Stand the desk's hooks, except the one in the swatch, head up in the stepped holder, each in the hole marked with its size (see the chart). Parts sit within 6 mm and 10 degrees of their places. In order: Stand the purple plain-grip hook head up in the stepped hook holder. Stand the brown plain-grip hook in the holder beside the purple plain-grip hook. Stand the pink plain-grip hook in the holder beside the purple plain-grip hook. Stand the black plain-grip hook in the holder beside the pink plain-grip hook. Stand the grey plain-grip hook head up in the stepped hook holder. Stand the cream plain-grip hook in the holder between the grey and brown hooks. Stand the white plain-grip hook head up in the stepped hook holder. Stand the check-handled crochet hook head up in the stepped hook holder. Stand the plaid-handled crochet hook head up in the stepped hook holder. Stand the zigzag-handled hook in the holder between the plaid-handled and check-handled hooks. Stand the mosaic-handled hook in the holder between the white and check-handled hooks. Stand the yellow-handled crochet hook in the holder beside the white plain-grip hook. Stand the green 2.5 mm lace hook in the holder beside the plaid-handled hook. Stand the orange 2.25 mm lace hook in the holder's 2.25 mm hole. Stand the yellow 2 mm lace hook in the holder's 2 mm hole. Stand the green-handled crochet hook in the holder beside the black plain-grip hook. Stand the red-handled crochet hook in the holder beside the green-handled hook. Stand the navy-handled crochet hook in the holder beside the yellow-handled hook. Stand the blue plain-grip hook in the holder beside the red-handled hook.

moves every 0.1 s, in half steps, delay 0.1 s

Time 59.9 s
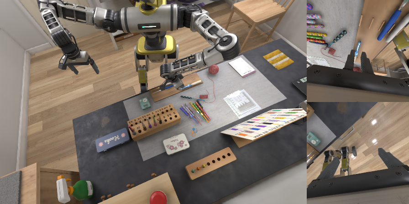C561 R395649385500600500400500507110e360593448 L526696387544588517464500593018e565613374

L527534508e509512502
L532544513
L529542512
L518526508
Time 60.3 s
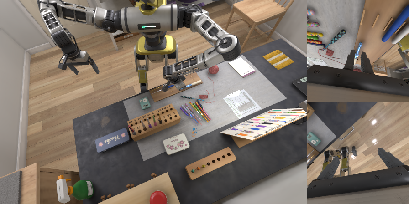C561 R395649385500600500400500507110e360593448 L530702389545587517464500593018e566616374

hold
L500500500
L500500500500500500482
hold
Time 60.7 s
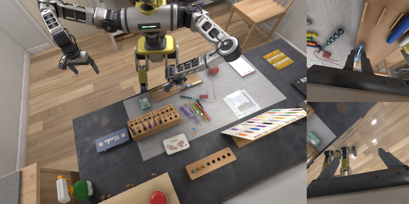C561 R395649385500600500400500507110e360593448 L533705390545588517464500593018e568618375

hold
hold
L500498500
L498480498498498500500
L495460497493494504500
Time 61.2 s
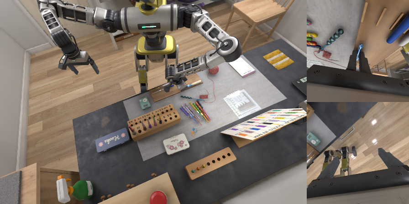C561 R395649385500600500400500507110e360593448 L533705390545588517464500593009e568617375

L486446491478484511500
L473440481464474521500
L454436467458468524500
L436436453456466524500e500454508
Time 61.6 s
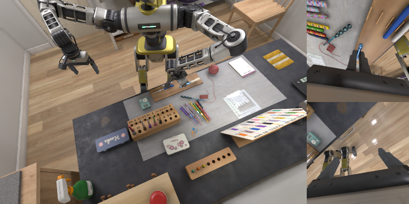C561 R395649385500600500400500507110e360593448 L530697389539592511456508589009e573610378

L423438440456468522500e472456496
L415440433458470522500e461464490
L410444428460470523500e450472487
L409448424462472523500e444474486
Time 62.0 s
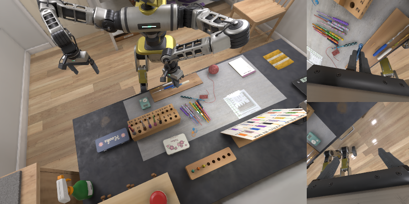C561 R395649385500600500400500507110e360593448 L514682376521597484431526568009e569602378

L408452422462474521500
L410456422464474521500
L410458420464474521500
L411460418463474519500
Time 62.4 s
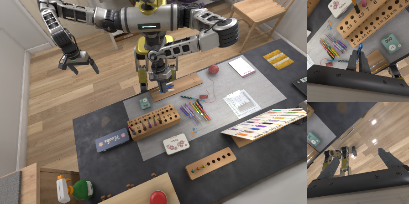C561 R395649385500600500400500507110e360592448 L495671360511591461415529544009e556597375

L413464415461474519500
L416468412460472521500e419500496
L421472407458470524500e418506498
L427474406456470524500e418516500
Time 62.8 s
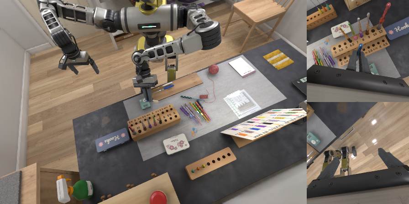C561 R395649385500600500400500507110e360593448 L478664344509581442406526522009e539597373

L440484407456468522500e422528501
L457492411456470522500e429536502
L478502421461474519500e449538501
L495508433471482515500e467536499
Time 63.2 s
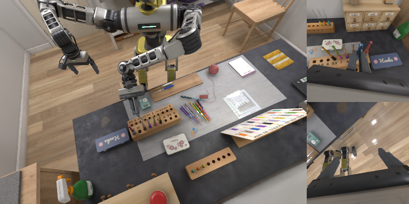C561 R395649385500600500400500507110e360592448 L463659323513559420401509490009e523602374

L503508460485490507500e485520499
hold
hold
hold
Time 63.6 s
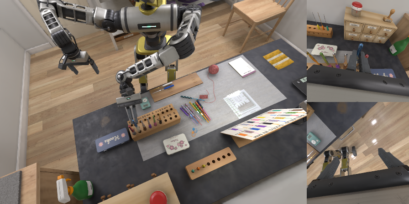C561 R395649385500600500400500507110e360592448 L462660314517549414402500481009e518606374

hold
hold
L502514500
L502528500498500500500
L502534500
